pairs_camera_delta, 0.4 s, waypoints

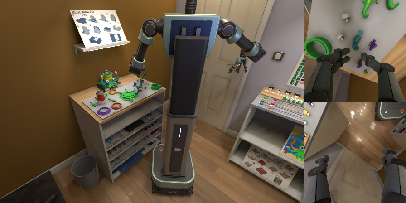R 829 -288 1481, -1 84 54, -100 -3 3, 126, tips 0 -75 146, 12 74 147, -12 74 147. L -116 -251 1578, -1 84 54, -94 -19 27, 26, tips 0 22 146, 12 -21 147, -12 -21 147. Base. Camera 1625, 1 -84 -54

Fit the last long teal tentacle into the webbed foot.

R: position x=+0 y=+0 z=+0 rotation rx=+0.1 ry=+0.0 rz=+0.0 | L: position x=-1 y=+55 z=+34 rotation rx=+0.1 ry=+0.2 rz=-0.4 grip=+2 thumb thumb_x=+0 thumb_y=+1 thumb_z=+0 index index_x=+0 index_y=-1 index_z=+0 middle middle_x=+0 middle_y=-2 middle_z=-1 | base forward=+0 left=+0 turn_left=+0.0
